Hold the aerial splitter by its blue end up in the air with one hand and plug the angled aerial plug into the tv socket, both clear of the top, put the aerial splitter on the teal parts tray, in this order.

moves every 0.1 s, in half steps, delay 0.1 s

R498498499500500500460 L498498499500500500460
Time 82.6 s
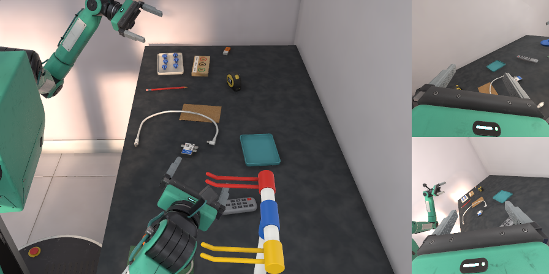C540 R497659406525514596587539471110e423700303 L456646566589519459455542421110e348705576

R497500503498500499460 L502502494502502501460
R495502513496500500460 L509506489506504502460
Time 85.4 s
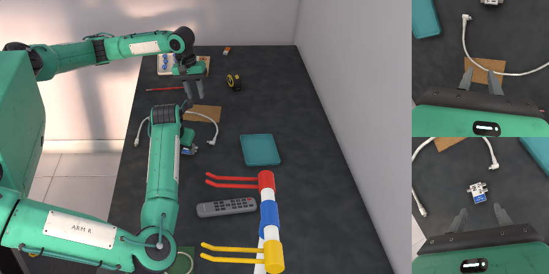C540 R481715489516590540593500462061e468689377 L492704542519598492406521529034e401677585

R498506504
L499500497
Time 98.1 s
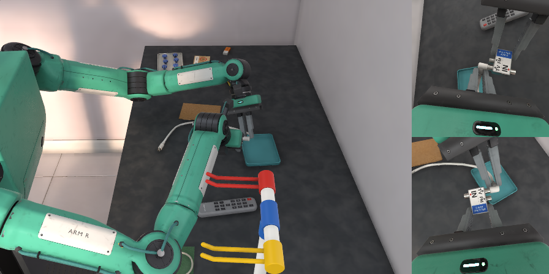C540 R520706481532580551593483469034e471682367 L533705488516578440408534520011e440690547

L496498498501500498510
L496498498501500498508
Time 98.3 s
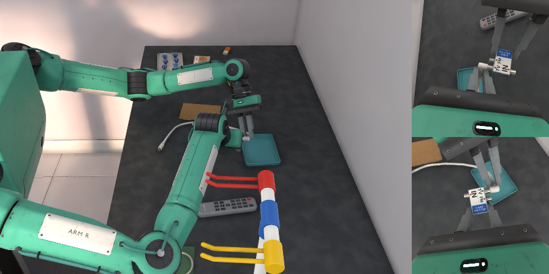C540 R520706481532580551593483469034e471682367 L533705488516578440408535520011e439690547

L497498497
hold
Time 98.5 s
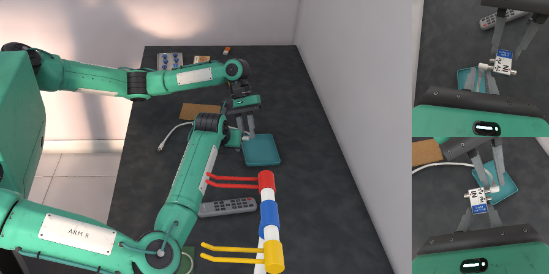C540 R520706481531580551594483470034e471683367 L533705488517578440409535521019e439691547

hold
L497492503
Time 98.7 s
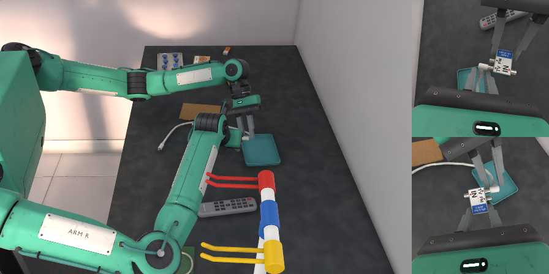C540 R520706481532580551594483469034e471683367 L533705488517578440409535521019e439691547

L494484508
L492472518
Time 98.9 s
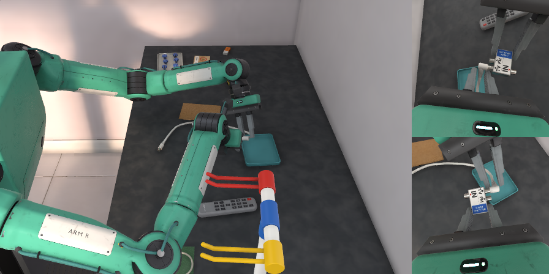C540 R520706481531580551594483470034e471683367 L533704489517578440409535521019e439691547

R498498499 L488464528500496500500
R505500504499500502500 L482460538499490502500
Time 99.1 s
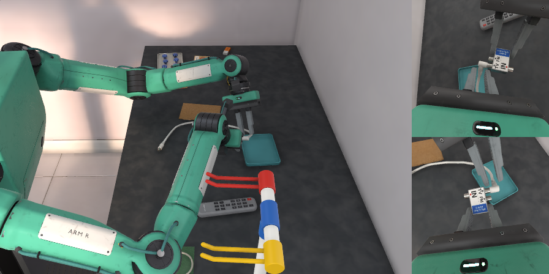C540 R520706481531580551594483470034e471683367 L532700492517578440408535520019e438689549

R515502511498502504500 L476462546498482504500
R530508521496504509500 L469466557498474506500
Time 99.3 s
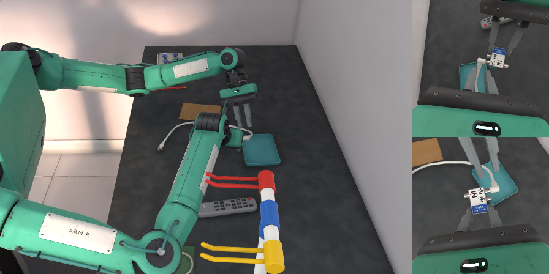C540 R521707482531580551594483470034e471682368 L530697495519578441407534516019e437689551

R545512532495506513500 L465470561495468507500
R558518538493508517500 L464472565494464508500
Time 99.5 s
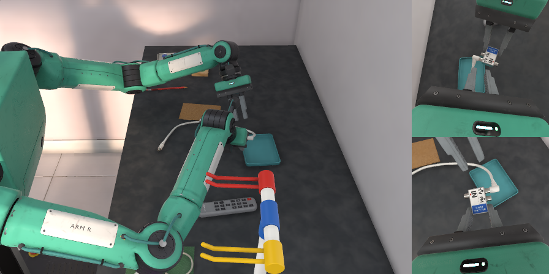C540 R526709485527583548594488468034e472680376 L526693503525578443405532503019e431689558

R563524540490508518500 L464472565496462509500
R558528538490508518500 L466472559497464507500
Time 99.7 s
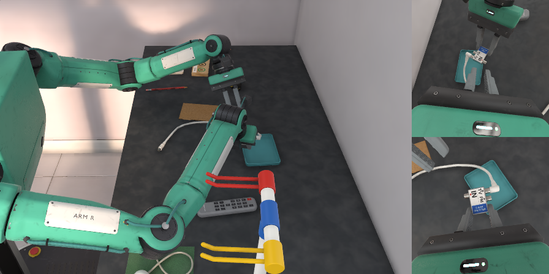C540 R533711490522587545594494466034e472676386 L523691511530578445405529489019e426689563

R548526531492508514500 L467476551498470506500
R533520520496506509500 L475482537498478506500
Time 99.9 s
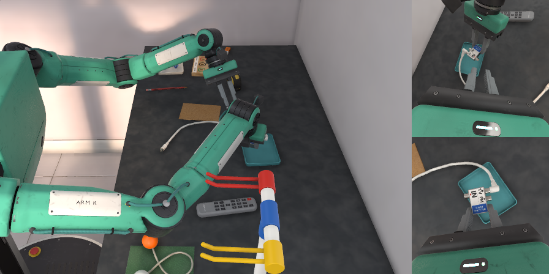C540 R538715494518589541593498463034e471673397 L519689516535578448406527477019e422689568

R519514510498504506500 L484488522498486504500
R510506502 L492494508499494502500
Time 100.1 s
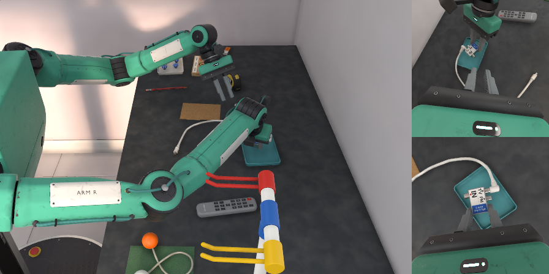C540 R541716495516590540593500462034e470671402 L518687519537578450407525472019e419689569

L496496500500498500500
hold
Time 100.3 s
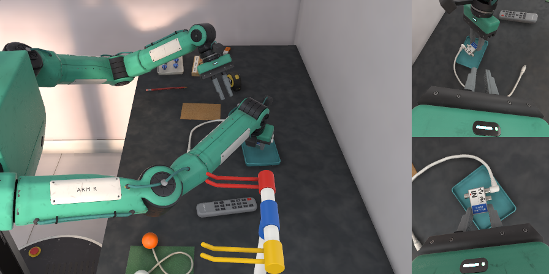C540 R541717496516590540592500462034e470670403 L517687520537578450408525471019e419689570

hold
R497504497
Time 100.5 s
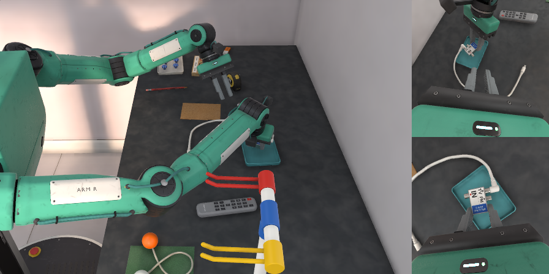C540 R541717496516590540592500462034e470670403 L517687520537578450408525471019e419689570

R499512497
R501522498
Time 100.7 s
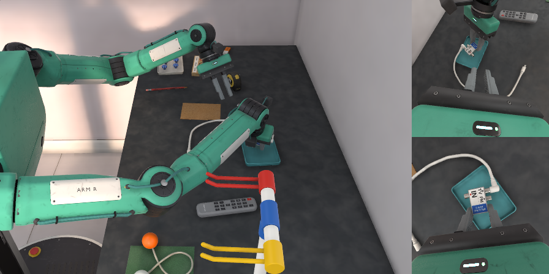C540 R541718495516590540592500462034e470671403 L517687520537578450408525471019e419689570

R500528500
R498528499
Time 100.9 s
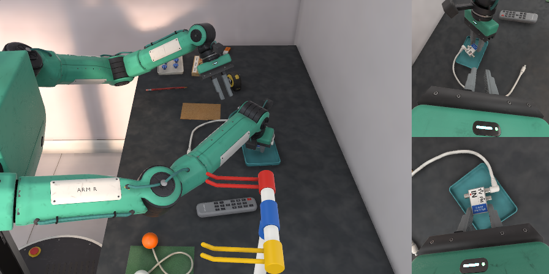C540 R542721496516590540592500462034e470671404 L517687520537578450408525471019e419689570

R499522497
R497514497
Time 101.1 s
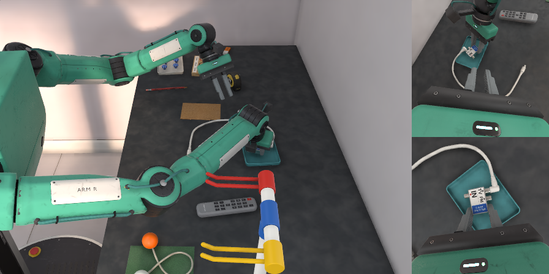C540 R542724496516590540592500462034e469672405 L517687520537578450408525471019e419689570

R497508497
R497504497
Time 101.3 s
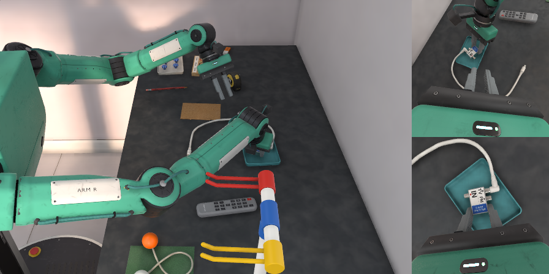C540 R542725496517590540592500462034e469673405 L517687520537578450408525471019e419689570

hold
hold
R497498497
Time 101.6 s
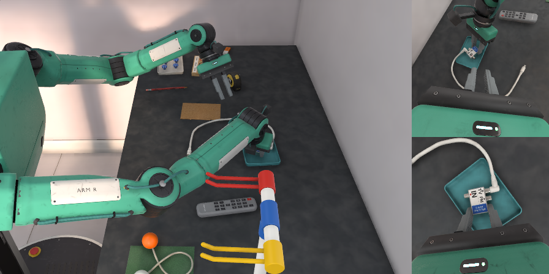C540 R542725496516590540592500462034e469673405 L517687520537578450408525471019e419689570

hold
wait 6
R497498497500500500514
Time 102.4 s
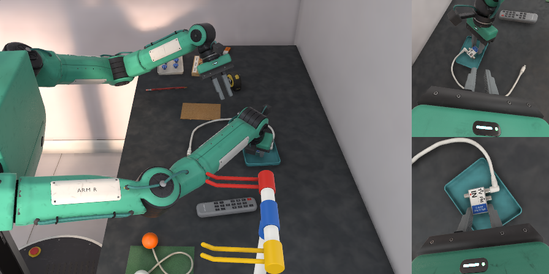C540 R542725496516590540592500462034e469673405 L517687520537578450408525471019e419689570

hold
hold
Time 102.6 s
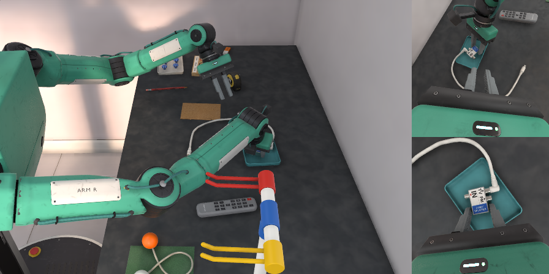C540 R542725496516590540592500462048e469673405 L517687520537578450408525471019e419689570

hold
R498496499
R498490499
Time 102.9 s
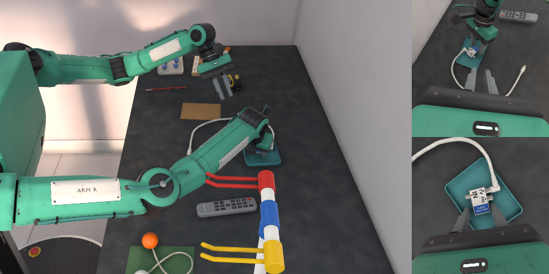C540 R542725496516590540592500462048e469673405 L517687520537578450408525471019e419689570

R499480497
R497466497
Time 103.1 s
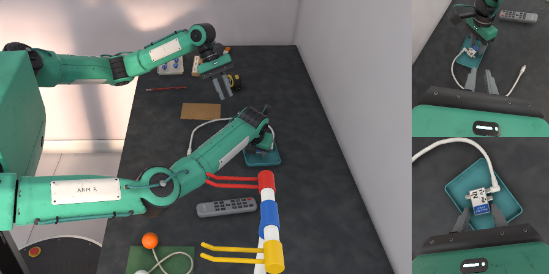C540 R542724496516590540592500462048e469673405 L518687520537578450408525471019e419689570

R495454496
R487444490
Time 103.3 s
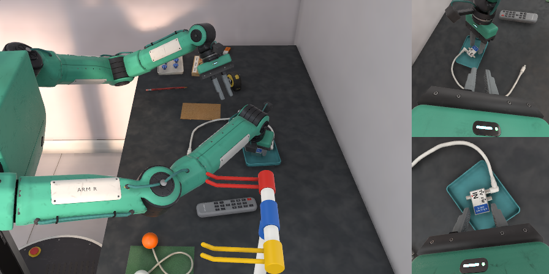C540 R542721496516590540592500462048e470671404 L517687520537578450408525471019e419689570

R477438484
R461438470
